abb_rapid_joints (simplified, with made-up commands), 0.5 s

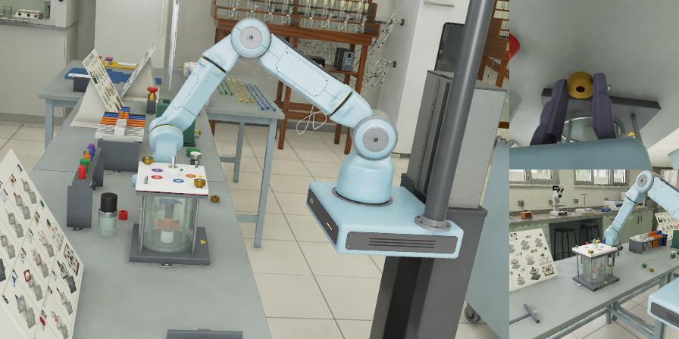R joints 14 55 14 97 -32 35 -107, 599 -46 827, 0 0 -100, -93 -37 0, 26. Torso joints 565. Base. Camera 664 1474 1421, -19 -94 -29, -98 16 12
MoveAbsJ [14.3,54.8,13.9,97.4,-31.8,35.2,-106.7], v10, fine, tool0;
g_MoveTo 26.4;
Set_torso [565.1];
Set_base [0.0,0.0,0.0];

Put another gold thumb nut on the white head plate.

MoveAbsJ [16.7,50.4,16.2,99.0,-32.8,39.0,-111.3], v80, fine, tool0;
g_MoveTo 17.4;
Set_base [0.0,0.2,0.0];
